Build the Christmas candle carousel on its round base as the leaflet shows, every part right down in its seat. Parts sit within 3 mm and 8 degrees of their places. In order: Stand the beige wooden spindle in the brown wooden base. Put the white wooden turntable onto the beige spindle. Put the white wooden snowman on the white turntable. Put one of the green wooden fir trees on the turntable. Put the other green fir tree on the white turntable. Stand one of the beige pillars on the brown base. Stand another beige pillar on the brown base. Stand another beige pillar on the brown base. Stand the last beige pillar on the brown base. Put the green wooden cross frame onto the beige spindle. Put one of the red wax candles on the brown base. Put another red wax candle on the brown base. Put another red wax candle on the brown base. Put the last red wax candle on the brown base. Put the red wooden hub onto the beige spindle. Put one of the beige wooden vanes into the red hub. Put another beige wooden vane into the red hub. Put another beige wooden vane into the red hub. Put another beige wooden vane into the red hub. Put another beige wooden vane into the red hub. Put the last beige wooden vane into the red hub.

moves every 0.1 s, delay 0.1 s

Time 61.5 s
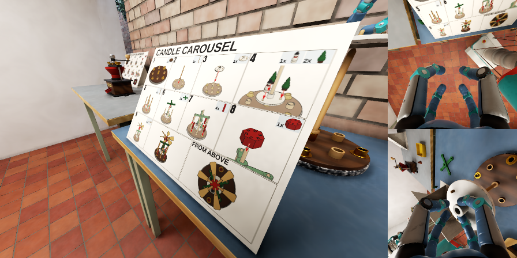C527 R583483331440571537506550414024t500484621i521500622m500522622r485500620e637455243 L447477299503598517599500486040t500527623i527500623m500473623r473500623e377445281 E508527

hold
hold
hold
hold
hold
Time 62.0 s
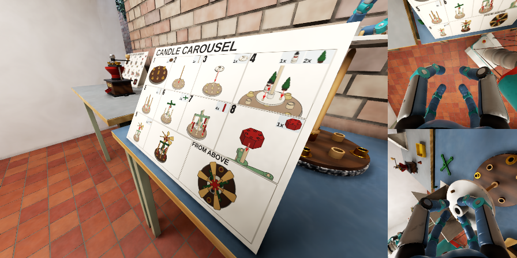C527 R583483331440571537505550414024t500484621i521500622m500522622r485500620e637455243 L447477299503598517599500486040t500527623i527500623m500473623r473500623e377444281 E508527

hold
hold
R500500499
R501502499500502501500
R501504499
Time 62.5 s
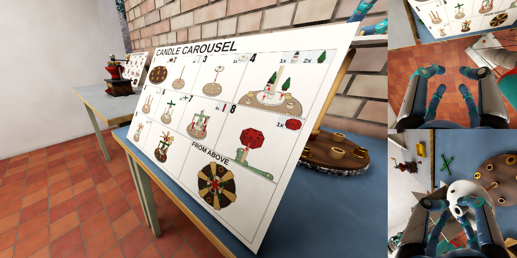C527 R583483331440571537505550414024t500484621i521500622m500522622r485500620e637456243 L447477299503598517599500486040t500527623i527500623m500473623r473500623e377444281 E508527

R501503499500501500500
R500502499
R500503499
R500504499
R500504499
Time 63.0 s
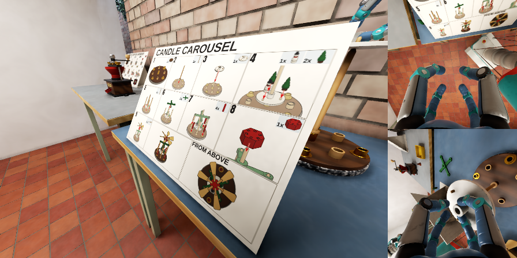C527 R583486331440570538503550413024t500484621i521500622m500522622r485500620e638456242 L447477299503598517599500486040t500527623i527500623m500473623r473500623e377444281 E508527

R499504499
R500504499
R500503499
hold
hold
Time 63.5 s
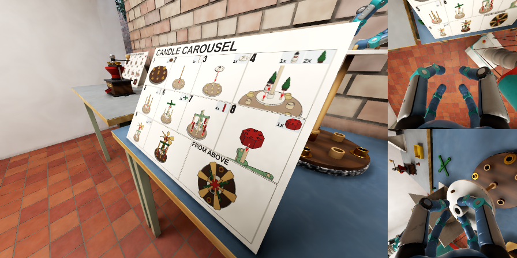C527 R583489331440570538503550413024t500484621i521500622m500522622r485500620e638457242 L447477299503598517599500486040t500527623i527500623m500473623r473500623e377444281 E508527

hold
hold
R500511500
R499524500499501500500
R499532499
